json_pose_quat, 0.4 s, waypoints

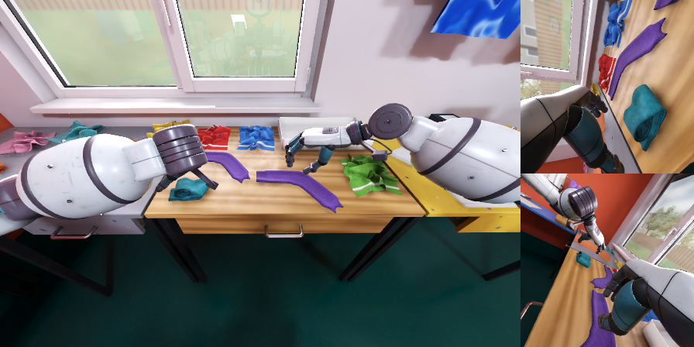R 702 -127 866, 12 32 -94, 33 88 34, 36, tips 21 29 153, 30 86 154, 6 86 154. L 680 284 855, 6 70 -72, -100 9 0, 106, tips 21 5 153, 30 -121 154, 6 -121 154. Base. Head 0 42. Camera 266 0 1223, 74 0 -67, 0 -100 0
{"right": {"position": [0.702, -0.127, 0.866], "rotation": [0.029, 0.174, 0.969, 0.172], "gripper": 0.036, "thumb": [0.021, 0.029, 0.153], "index": [0.030, 0.086, 0.154], "middle": [0.006, 0.086, 0.154]}, "left": {"position": [0.680, 0.284, 0.855], "rotation": [0.279, -0.627, 0.682, 0.253], "gripper": 0.106, "thumb": [0.021, 0.005, 0.153], "index": [0.030, -0.121, 0.154], "middle": [0.006, -0.121, 0.154]}, "base": [0.000, 0.000, 0.000], "head": [0.001, 0.732]}

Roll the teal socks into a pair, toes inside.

{"right": {"position": [0.701, -0.127, 0.867], "rotation": [0.030, 0.174, 0.969, 0.172], "thumb": [0.021, 0.030, 0.153], "middle": [0.006, 0.087, 0.154]}, "left": {"position": [0.682, 0.261, 0.840], "rotation": [0.278, -0.649, 0.604, 0.370], "gripper": 0.105, "middle": [0.006, -0.120, 0.154]}}
